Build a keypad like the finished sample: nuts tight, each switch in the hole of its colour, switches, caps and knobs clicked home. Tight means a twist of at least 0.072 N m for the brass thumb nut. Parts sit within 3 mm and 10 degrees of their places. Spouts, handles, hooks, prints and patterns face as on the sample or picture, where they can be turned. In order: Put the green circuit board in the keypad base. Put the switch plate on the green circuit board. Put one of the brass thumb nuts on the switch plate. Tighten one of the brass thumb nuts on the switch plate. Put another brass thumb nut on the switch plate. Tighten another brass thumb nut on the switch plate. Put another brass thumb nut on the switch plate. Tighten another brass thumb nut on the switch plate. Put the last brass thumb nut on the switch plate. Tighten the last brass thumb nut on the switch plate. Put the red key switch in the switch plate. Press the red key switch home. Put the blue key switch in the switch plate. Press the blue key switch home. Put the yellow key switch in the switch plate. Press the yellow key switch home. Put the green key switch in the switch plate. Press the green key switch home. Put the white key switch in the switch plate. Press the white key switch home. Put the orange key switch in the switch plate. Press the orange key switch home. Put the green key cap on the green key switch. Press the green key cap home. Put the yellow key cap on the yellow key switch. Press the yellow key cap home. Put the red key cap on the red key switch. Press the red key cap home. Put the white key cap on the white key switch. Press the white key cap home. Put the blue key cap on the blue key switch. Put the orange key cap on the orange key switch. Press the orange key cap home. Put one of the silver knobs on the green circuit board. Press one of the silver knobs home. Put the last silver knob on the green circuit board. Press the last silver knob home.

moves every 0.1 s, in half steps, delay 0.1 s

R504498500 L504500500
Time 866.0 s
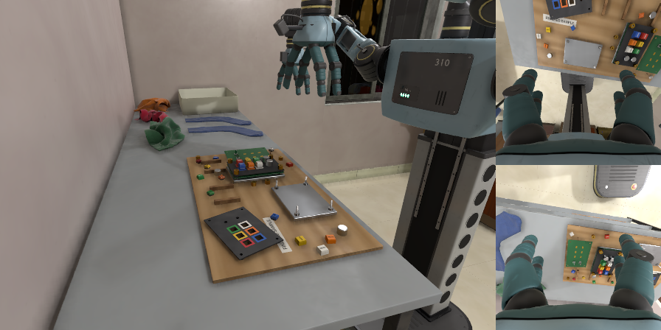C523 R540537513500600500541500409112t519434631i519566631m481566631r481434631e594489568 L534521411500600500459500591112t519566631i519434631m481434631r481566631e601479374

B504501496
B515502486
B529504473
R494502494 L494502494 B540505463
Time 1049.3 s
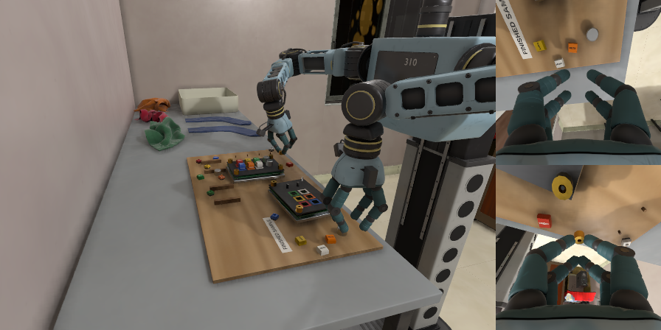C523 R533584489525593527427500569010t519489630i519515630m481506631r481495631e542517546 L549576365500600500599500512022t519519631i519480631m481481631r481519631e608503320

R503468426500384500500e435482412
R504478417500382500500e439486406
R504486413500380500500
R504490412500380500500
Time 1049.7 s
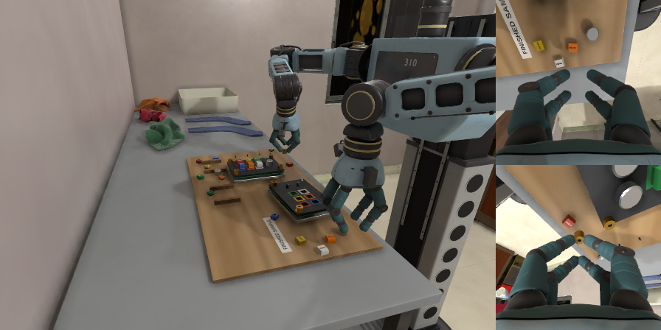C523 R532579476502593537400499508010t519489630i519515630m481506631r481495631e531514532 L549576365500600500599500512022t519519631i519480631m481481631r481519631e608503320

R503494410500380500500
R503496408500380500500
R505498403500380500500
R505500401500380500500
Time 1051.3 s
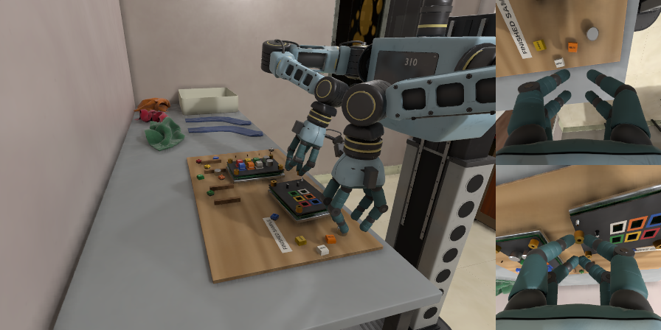C523 R533580434463593497509500400010t519488631i519514630m481506631r481495631e524510504 L549576365500600500599500512022t519519631i519480631m481481631r481519631e608503320

hold
hold
R502500504
R502500504500498500500
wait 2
R500500502
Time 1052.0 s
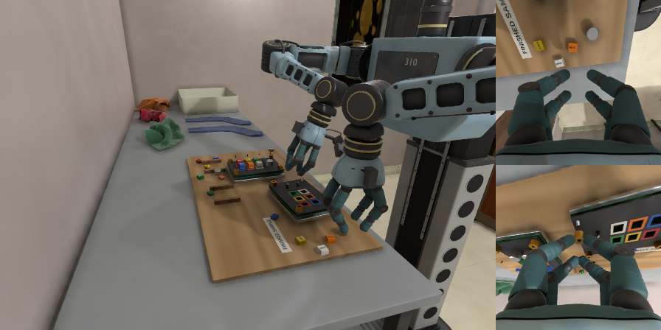C523 R533580434463593496510500400010t519488631i519514630m481506631r481495631e524510504 L549576365500600500599500512022t519519631i519480631m481481631r481519631e608503320

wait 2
R508502503
R512504505
R514506505
R512506505
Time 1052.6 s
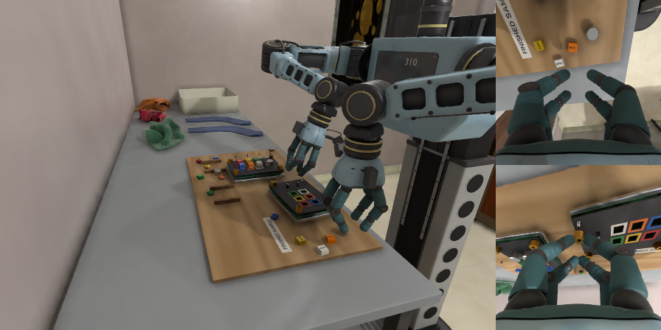C523 R534580434463593496510500400010t519488631i519514630m481506631r481495631e524511504 L549576365500600500599500512022t519519631i519480631m481481631r481519631e608503320

R508506503
R504506502
R502504502
hold
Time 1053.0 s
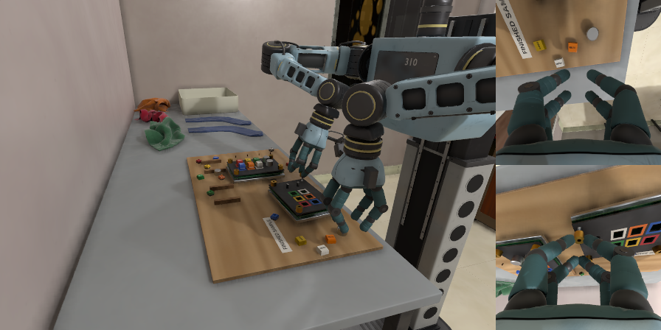C523 R535581435463593496510500400010t519488631i519514630m481506631r481495631e524511503 L549576365500600500599500512022t519519631i519480631m481481631r481519631e608503320

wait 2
R502500502
hold
R502504502
R502508502
R502512502
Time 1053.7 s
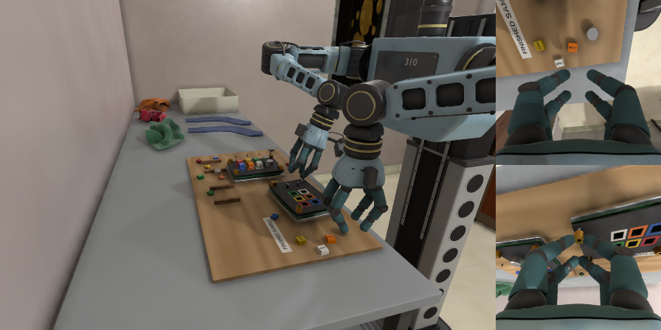C523 R536582435463593496510500400010t519488631i519514630m481506631r481495631e524512503 L549576365500600500599500512022t519519631i519480631m481481631r481519631e608503320

R502512502
R502510502
hold
hold
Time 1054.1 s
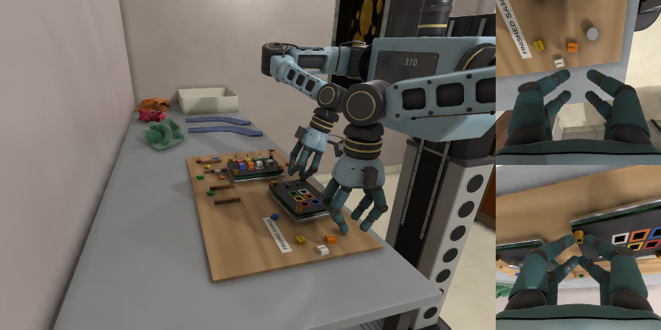C523 R536584435463593496510500400010t519488631i519514630m481506631r481495631e524513503 L549576365500600500599500512022t519519631i519480631m481481631r481519631e608503320

hold
R502500506500540498500
R503500510500578498500
R505500514500614500500
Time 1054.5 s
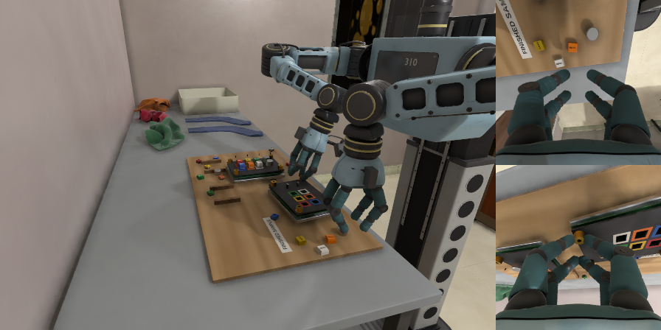C523 R536584435464593503492500400010t519488631i519514630m481506631r481495631e523514500 L549576365500600500599500512022t519519631i519480631m481481631r481519631e608503320

R507500516500632502500
R511500515500640502500e503512456
R513500513500642502500e503506464
R515500511500642502500e503520482
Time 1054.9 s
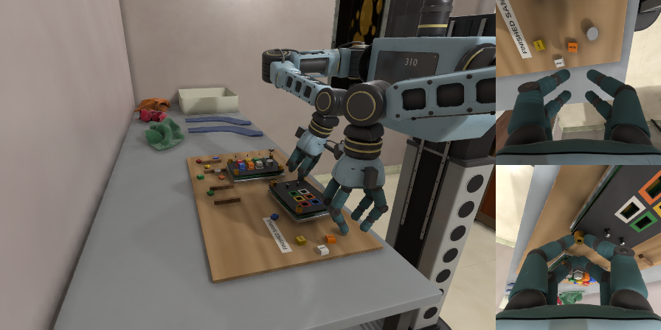C523 R537584438476593527425500434010t519489631i519515630m481506631r481495631e524517493 L549577365500600500599500512022t519519631i519480631m481481631r481519631e608503320

R517500509500644500500
R519500507500644500500
R518500503500644500500
R518500499502642500500
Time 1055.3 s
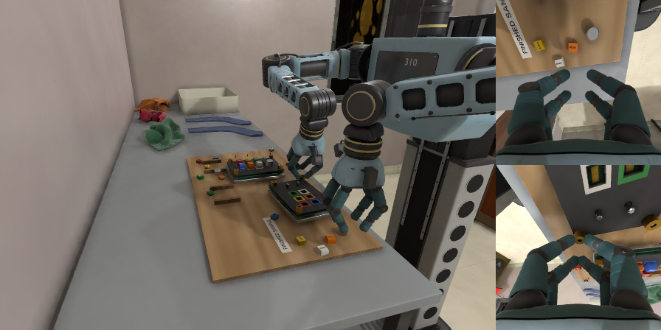C523 R540584439504593536401500510010t519489631i519515631m481506631r481495631e524522494 L549577365500600500599500512022t519519631i519480631m481481631r481519631e608503320

R518500497502642500500
R516500493500644500500
R513500491500644500500
R511500489500644500500
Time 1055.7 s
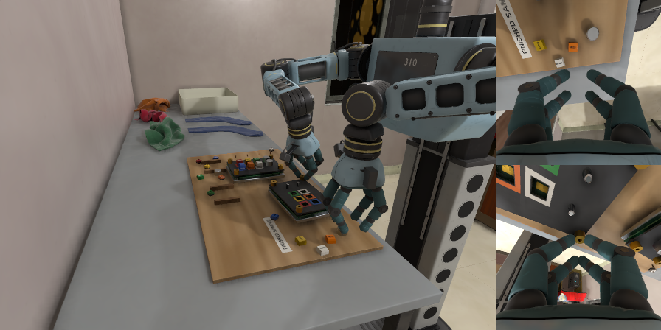C523 R543584437529593522440500580010t519489631i519515631m481506631r481495631e524526501 L549577365500600500599500512022t519519631i519480631m481481631r481519631e608503320

R507500487500644500500
R505500488500644500500
R501500488500644500500e514500579
R497500488500644500500
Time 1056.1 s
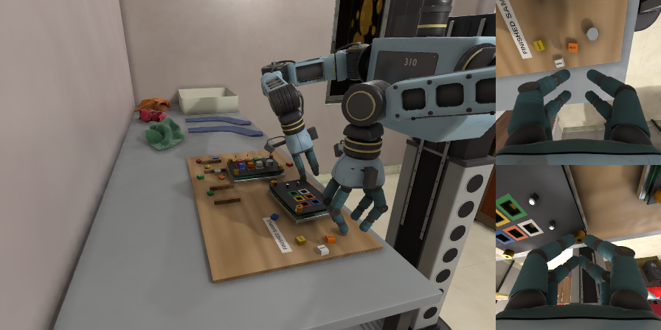C523 R543584434536593494518500598010t519488631i519514630m481506631r481495631e526528514 L549576365500600500599500512022t519519631i519480631m481481631r481519631e608503320

R495500488500644500500
R493500490498644500500
R491500493498644500500
R490500495498644500500t500508497i500489496
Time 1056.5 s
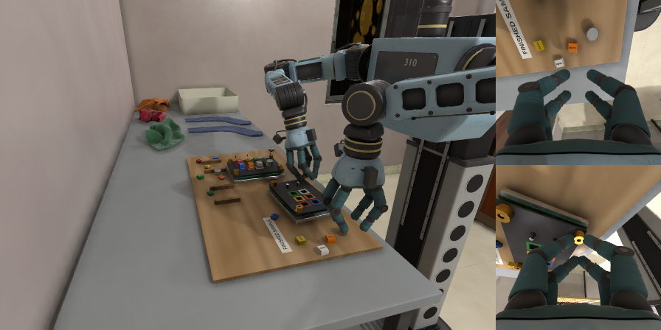C523 R541584431519593470585500553010t519488631i519514630m481506631r481495631e529527524 L549576365500600500599500512022t519519631i519480631m481481631r481519631e608503320

R488500497498644500500
R488500501498644502500
R488500503498642502500
R488498507498630502500
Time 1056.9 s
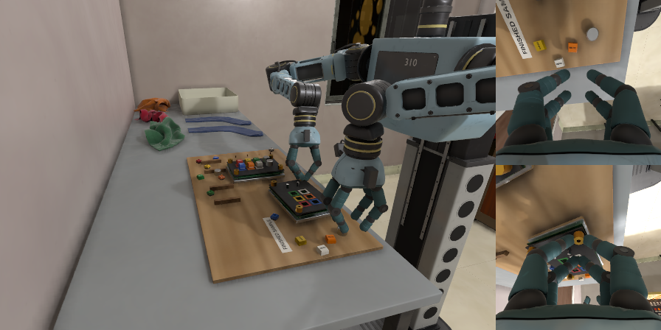C523 R538584431491594466597500475010t518488631i519514630m481506631r481495631e530530525 L549576365500600500599500512022t519519631i519480631m481481631r481519631e608503320

R492498507496612502500e491522461
R494498506496574502500
R498500504498540502500
hold
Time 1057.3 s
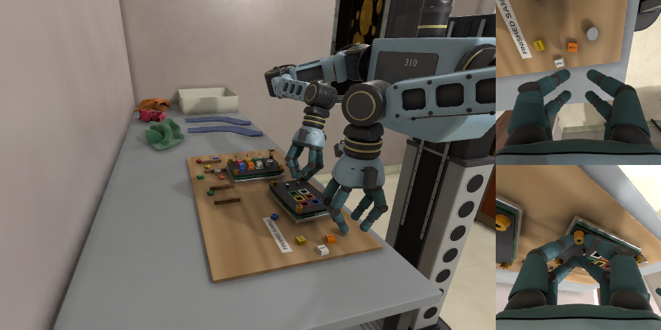C523 R537584432475593473573500431010t519488631i519514630m481506631r481495631e529533520 L549576365500600500599500512022t519519631i519480631m481481631r481519631e608503320

hold
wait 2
R502500500500498500500t500504498i500494498m500494497r500507497
R502500500500490500500t500501500i500501500m500501500r500501500
R506498498500458500500t500498500i500502500m500502500r500498500
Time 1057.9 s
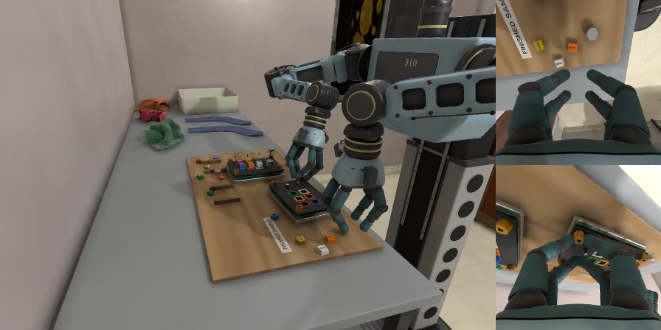C523 R537584432475593474572500430010t518488631i519514631m481506631r481495631e529533520 L549576365500600500599500512022t519519631i519480631m481481631r481519631e608503320

R508498495500420500500t500496500i500504500m500504500r500496500
R512498495498384500500t500492500i500508500m500510500r500488500
R514498497498364500500t500492500i500506500m500510500e509472537
R516498501498354500500t500497500i500501500r500491500e504474522
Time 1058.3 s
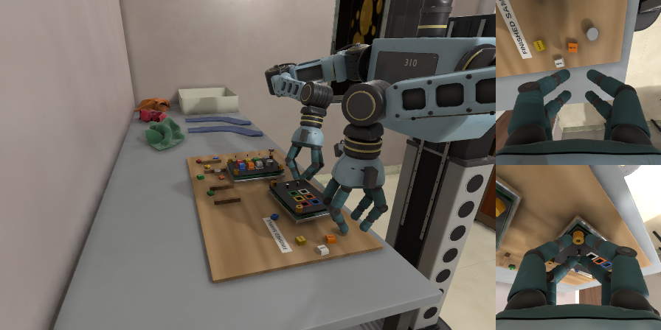C523 R538584431489593466595500469022t519481631i519520631m481513631r481488631e530530526 L549576365500600500599500512022t519519631i519480631m481481631r481519631e608503320

R516498503498352500500t500501500i500498500e496480500
R514498505498350498500e488486479
R515498507498350498500m500501500
R513496511498348498500
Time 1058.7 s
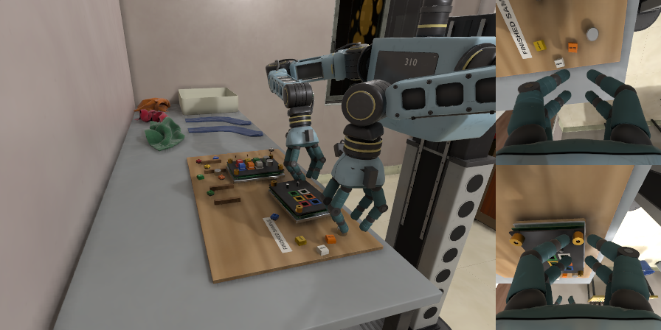C523 R541584432518593469586500550022t519481631i519520631m481518631r481481631e529527524 L549576365500600500599500512022t519519631i519480631m481481631r481519631e608503320

R513496513498348498500
R509498515498348498500
R505498516498348500500
R501498516498348500500
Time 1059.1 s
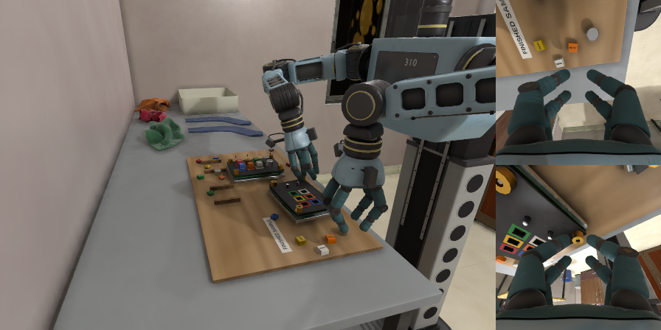C523 R543584434536593494518500598022t519481631i519519631m481519631r481481631e526527512 L549576365500600500599500512022t519519631i519480631m481481631r481519631e608503320

R499498516500348500500
R495498514500350500500
R493500513500350500500
R489498511500350500500e497464436
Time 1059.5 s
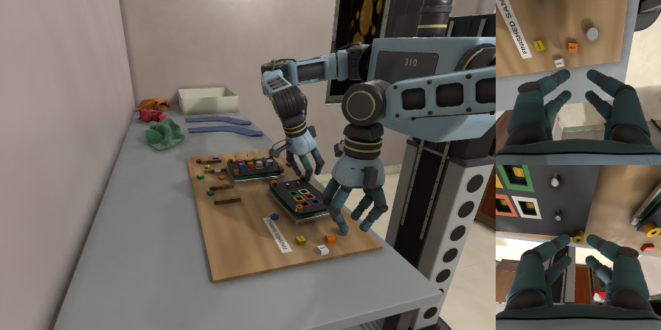C523 R542584437528593523436500577022t519481631i519519631m481519631r481481631e524525499 L549576365500600500599500512022t519519631i519480631m481481631r481519631e608503320

R487500509500350500500e498450446
R484498505500350500500e499446458
R486498503500350500500
R486498499500350500500
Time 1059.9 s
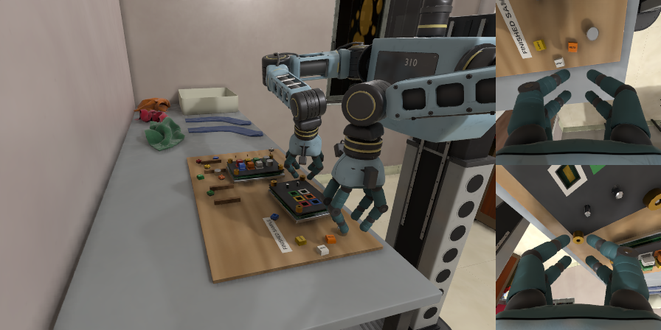C523 R539584439501593536400500502022t519481631i519519631m481519631r481481631e524517492 L549577365500600500599500512022t519519631i519480631m481481631r481519631e608503320

R488498497500350500500
R489500493502350500500
R491500491500350500500
R493500488500350500500
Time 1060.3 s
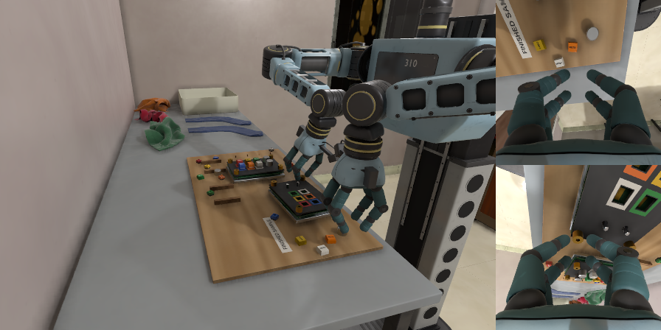C523 R537584437473593524434500425022t519481631i519519631m481519631r481481631e524512493 L549576365500600500599500512022t519519631i519480631m481481631r481519631e608503320

R497500488500352500500
R501500488500364500500
R503500490500384500500
R504500494500422500500
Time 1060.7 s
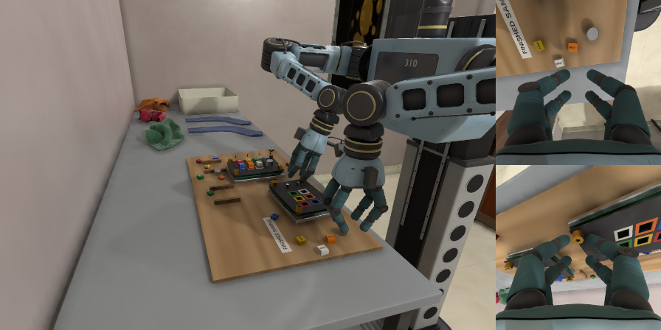C523 R536584434464593496510500400022t519481631i519519631m481519631r481481631e524508502 L549576365500600500599500512022t519519631i519480631m481481631r481519631e608503320

R504498498
hold
hold
hold
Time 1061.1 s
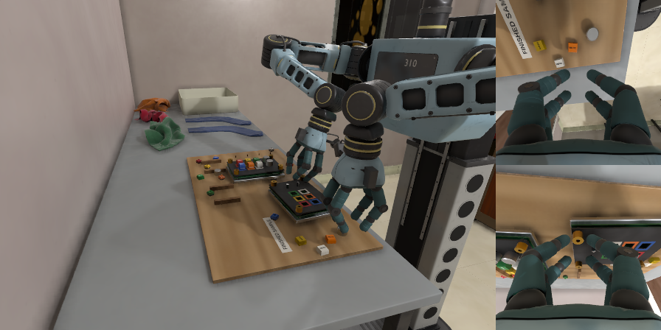C523 R536584433466593487535500406022t519481631i519519631m481519631r481481631e524507505 L549576365500600500599500512022t519519631i519480631m481481631r481519631e608503320

hold
Rt500505500i500496500m500495500r500505500
hold
Rt500506500i500496500m500495500r500505500
Rt500501500i500496500m500495500r500505500
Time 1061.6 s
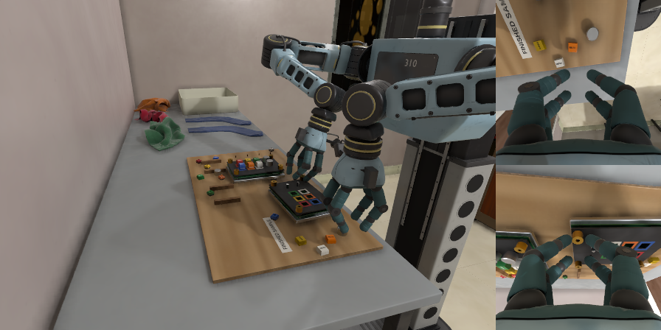C523 R536584433466593487534500406015t519485631i519516631m481515631r481485631e524507505 L549576365500600500599500512022t519519631i519480631m481481631r481519631e608503320

Ri500496500m500495500r500505500
Ri500501500m500495500r500505500
Ri500501500m500495500r500505500
Rm500495500r500505500
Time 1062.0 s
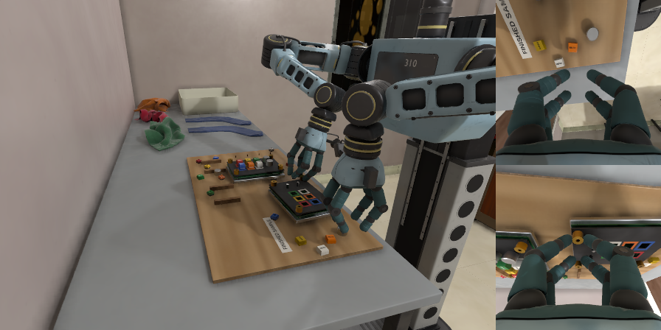C523 R536584433466593487534500406014t519484632i519515631m481510631r481490631e524507505 L549576365500600500599500512022t519519631i519480631m481481631r481519631e608503320

Rm500495500r500505500
Rt500505498i500495498m500497498r500504498
Rt500508497i500490497m500493496r500508496
Rt500510496i500487495m500489493r500512493
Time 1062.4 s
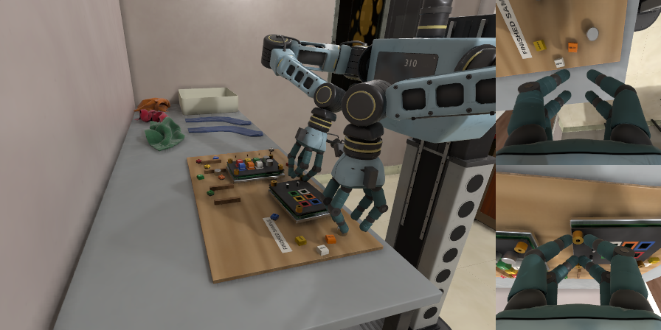C523 R536584433466593487534500406012t519486631i519514630m481507631r481494631e524507505 L549576365500600500599500512022t519519631i519480631m481481631r481519631e608503320

Rm500489494r500511494
R502500502500502500500
R500498504500522500500
R498498506500556500500
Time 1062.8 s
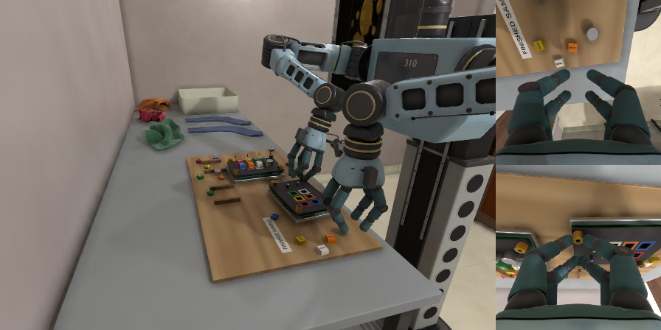C523 R536584434466593488532500405010t519487631i519513630m481506630r481495630e524507505 L549576365500600500599500512022t519519631i519480631m481481631r481519631e608503320

R499498510500594500500
R501500514500620502500
R505498514500634502500
R507498516500640502500
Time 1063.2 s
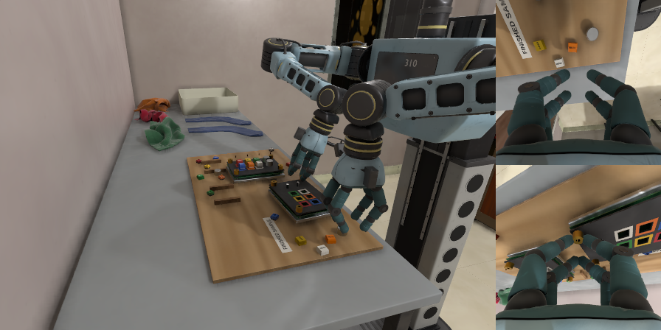C523 R536584436465593510473500404010t518487631i519513630m481506630r481495630e524511496 L549576365500600500599500512022t519519631i519480631m481481631r481519631e608503320

R509498513500642500500
R511498513500644500500
R513498511500644500500
R515498509500644502500
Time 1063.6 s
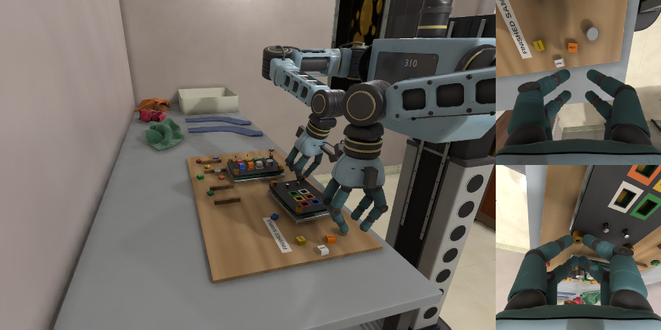C523 R538584438484593532411500454010t518487631i519513630m481506630r481495630e524516492 L549576365500600500599500512022t519519631i519480631m481481631r481519631e608503320

R516498505502642502500
R516498501500642500500
R516500499500642500500
R516498497500644500500
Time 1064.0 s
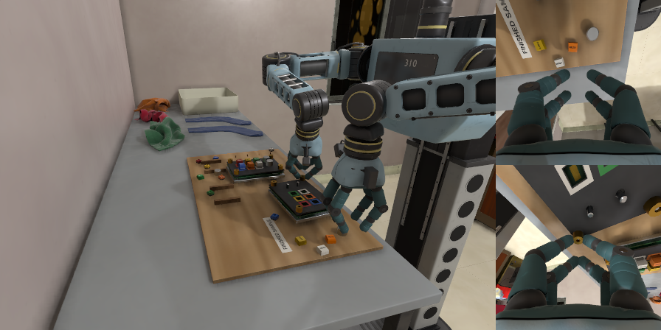C523 R541584438512593534406500534010t518487631i519513630m481506630r481495630e524521495 L549576365500600500599500512022t519519631i519480631m481481631r481519631e608503320

R514498493500644500500e500514554
R511498491500644500500e503512564
R509498489500642500500e505508568
R507498489500642500500e508506576
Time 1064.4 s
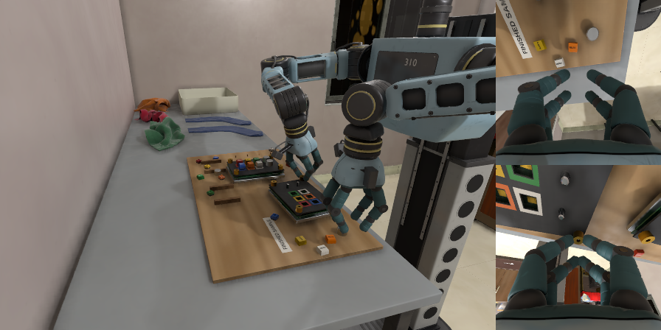C523 R543584436534593514461500592010t518487631i519513630m481506630r481495630e524523505 L549576365500600500599500512022t519519631i519480631m481481631r481519631e608503320

R503500488500642500500
R501498488500644500500
R497498488500644500500
R495498490500644500500
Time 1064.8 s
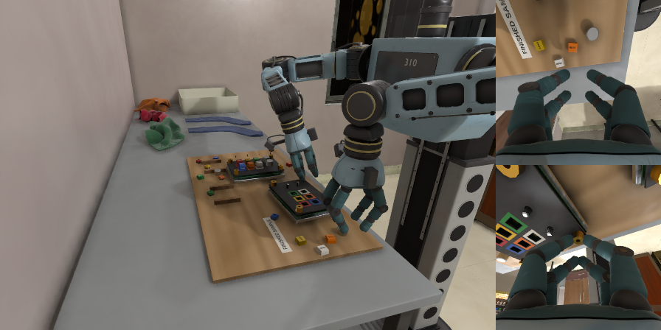C523 R543585433533593485541500591010t518487631i519513630m481506630r481495630e526524518 L549576365500600500599500512022t519519631i519480631m481481631r481519631e608503320

R491500491500642500500
R489498493500642500500
R490498495500644500500
R488498499498644500500
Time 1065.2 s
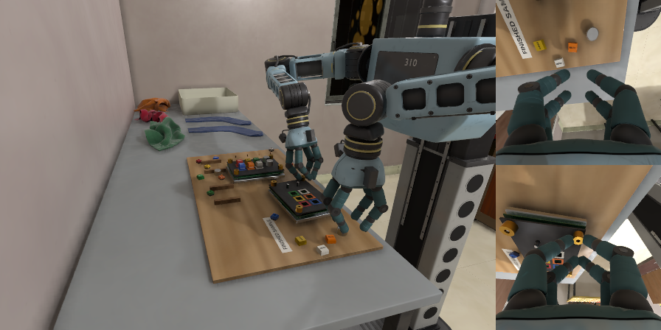C523 R541585431511593466594500533010t518487631i519513630m481506630r481495630e529524526 L549576365500600500599500512022t519519631i519480631m481481631r481519631e608503320

R488498501498644500500e498506494
R488498505498644500500
R488498507498636500500
R490498507498622502500
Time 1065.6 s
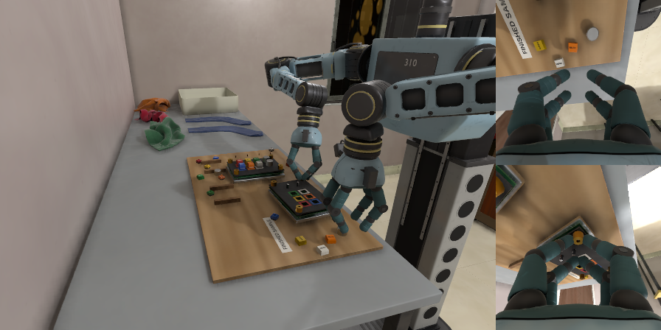C523 R538585431484593468589500454010t518487631i519513630m481506630r481495630e528526523 L549576365500600500599500512022t519519631i519480631m481481631r481519631e608503320

R494498506498594502500
R498498504500556502500
hold
hold
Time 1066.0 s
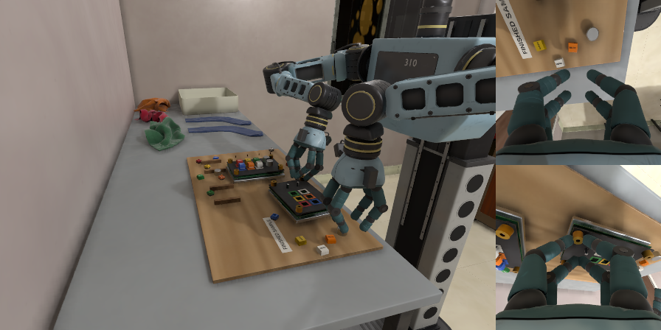C523 R536584432471593476563500423010t518487631i519513630m481506630r481495630e527529517 L549576365500600500599500512022t519519631i519480631m481481631r481519631e608503320

R502498502500502500500
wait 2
Rt500506498i500491496m500492496r500508496
R502498502500492500500t500502499i500497499m500497499r500503499
R504498498500460500500t500499500i500501500m500501500r500499500e503484520
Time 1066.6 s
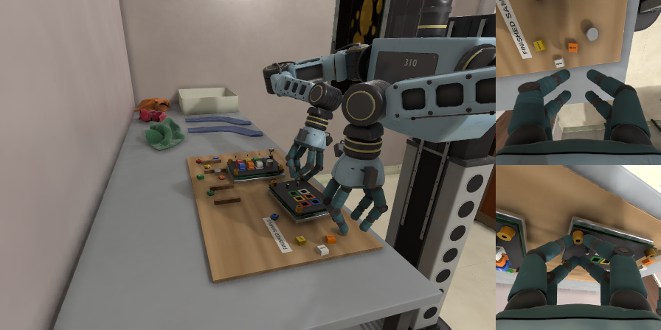C523 R537584432471593476563500423011t518486631i519513630m481506630r481494630e527529517 L549576365500600500599500512022t519519631i519480631m481481631r481519631e608503320

R508498495500424500500t500497500i500503500m500503500r500497500
R512498495500390500500t500496500i500505500m500505500r500495500
R514498497500370498500t500494500i500507500m500510500r500489500
R514498499500360500500i500503501e508472533
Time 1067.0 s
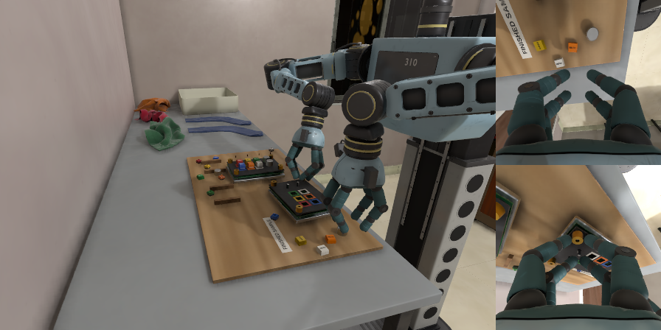C523 R538584431487593466594500465020t518481631i519518630m481512630r481489631e529525524 L549576365500600500599500512022t519519631i519480631m481481631r481519631e608503320

R514498501498356500500t500499500m500507501
R514498503498356500500t500502500r500496500
R514498505498354498500t500502500
R515496509498354498500
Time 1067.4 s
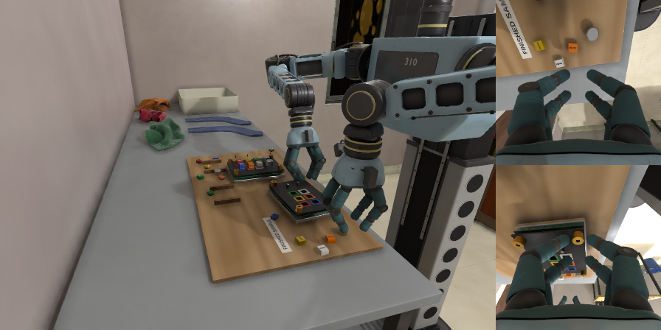C523 R541584432516593468590500544022t518481631i519519631m481518631r481482631e529523525 L549576365500600500599500512022t519519631i519480631m481481631r481519631e608503320

R515496509498354498500
R511498513498354498500
R509498513498354500500
R505498516498354500500
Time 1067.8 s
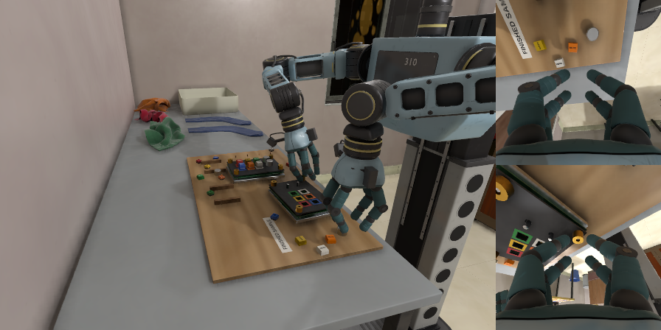C523 R543584434535593490527500596022t518481631i519519631m481519631r481481631e526523515 L549576365500600500599500512022t519519631i519480631m481481631r481519631e608503320

R501498516500354500500
R499498516500356500500e490486421
R495498514500356500500
R493498513500356500500
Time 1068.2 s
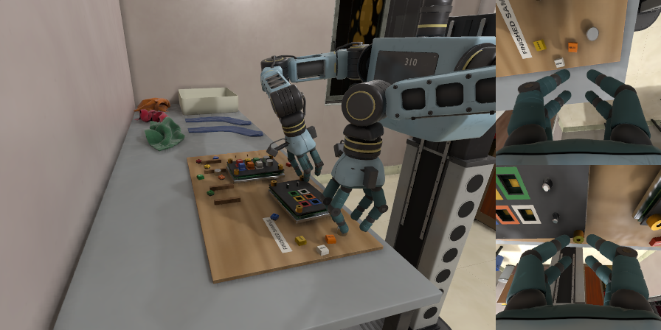C523 R543584437531593519448500585022t518481631i519519631m481519631r481481631e524522502 L549577365500600500599500512022t519519631i519480631m481481631r481519631e608503320

R489498511500356500500
R489500509500356500500
R486498507500356500500
R486498503500356500500
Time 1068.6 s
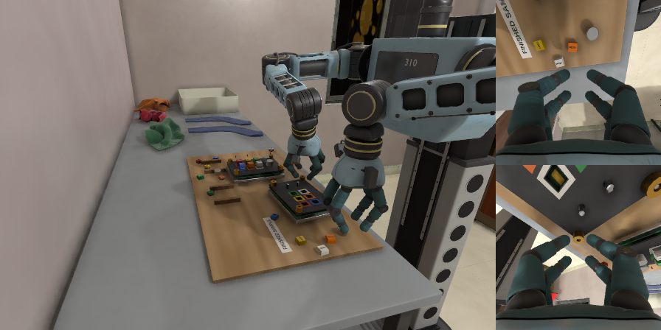C523 R540584438507593536402500519022t518481631i519519631m481519631r481481631e524519493 L549576365500600500599500512022t519519631i519480631m481481631r481519631e608503320

R486498501500356500500
R488500497502356500500
R488500495502356500500
R491500493500356500500
